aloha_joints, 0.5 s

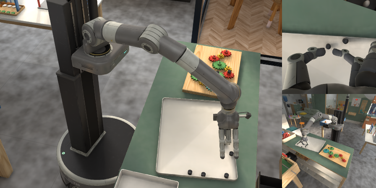R joints 17 67 23 60 -41 59 58, 804 -74 49, 13 1 -99, 37 -93 4, 19, tips 0 -22 158, 30 125 157, 0 20 161, -30 124 157. Torso joints 796. Base. Camera 950 -1252 1350, -34 66 -67, 89 46 0
[0.305, 1.161, 0.400, 1.046, -0.721, 1.032, 1.020, 0.13, 0.000, -0.022, 0.158, 0.030, 0.125, 0.157, 0.000, 0.020, 0.161, -0.030, 0.124, 0.157, 0.796, 0.000, 0.000, 0.000]

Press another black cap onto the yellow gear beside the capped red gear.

[0.297, 1.205, 0.389, 1.029, -0.716, 0.997, 1.032, 0.13, 0.000, -0.023, 0.158, 0.030, 0.125, 0.156, 0.000, 0.020, 0.160, -0.030, 0.124, 0.157, 0.796, 0.000, 0.000, 0.000]
